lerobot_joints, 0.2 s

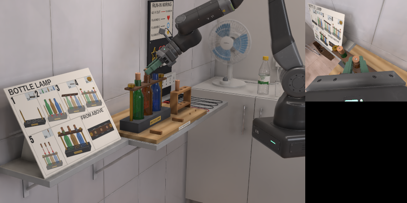R joints 26 26 91 51 22 116, 591 -233 240, 77 -5 -64, -7 -100 0, 19. Torso joints 470. Camera 1042 1489 586, -26 -93 -26, -97 26 2
{"j1.pos": 26.1, "j2.pos": 26.4, "j3.pos": 91.1, "j4.pos": 51.5, "j5.pos": 22.0, "j6.pos": 116.2, "grip.pos": 17, "t1.pos": 469.9}

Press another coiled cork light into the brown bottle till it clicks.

{"j1.pos": 26.2, "j2.pos": 26.8, "j3.pos": 91.2, "j4.pos": 52.5, "j5.pos": 21.8, "j6.pos": 115.0, "grip.pos": 27, "t1.pos": 470.0}
